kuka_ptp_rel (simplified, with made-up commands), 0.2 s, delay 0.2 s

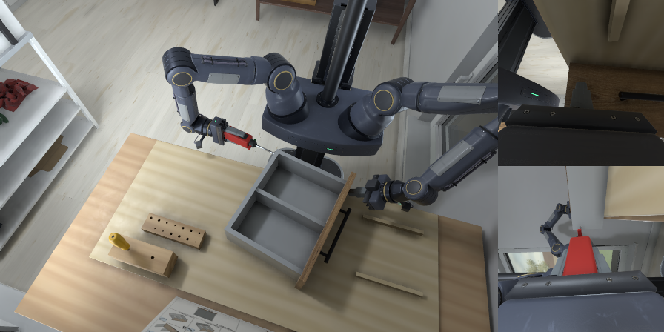R joints 49 55 -22 106 37 99 83, 235 -281 78, 10 99 3, 5 2 -100, 42. L joints 47 39 36 119 -6 43 68, 345 153 76, -15 -65 -74, 97 -23 0, 0. Torso joints 560. Base. Camera 853 -48 988, -48 -16 -86, -29 96 -2

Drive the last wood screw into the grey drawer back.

R: PTP_REL {A1 -0.43, A2 -0.16, A3 0.17, A4 0.74, A5 0.37, A6 -0.56, A7 -0.02}
R: GRIP(31.7)
L: PTP_REL {A1 -0.42, A2 0.20, A3 -0.12, A4 0.26, A5 -0.01, A6 -0.55, A7 0.28}
